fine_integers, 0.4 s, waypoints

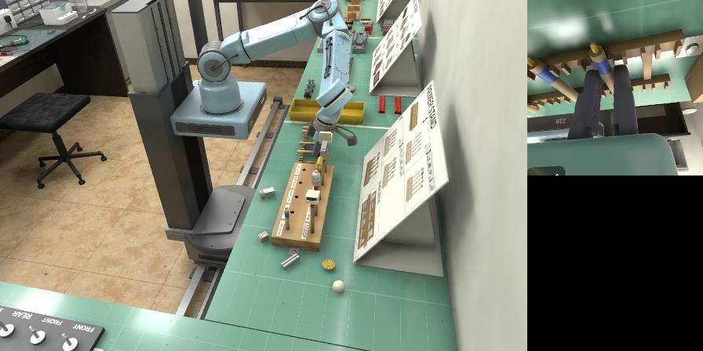R 450 -257 22, -26 -1 -97, 4 -100 0, 14. Base. Camera 584 -1288 743, -23 76 -61, 97 23 -7
44958,-25734,2175,31066,656,-4092,1354,0,0,0

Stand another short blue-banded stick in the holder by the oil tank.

44974,-25615,2113,31072,654,-4080,0,-22,28,0
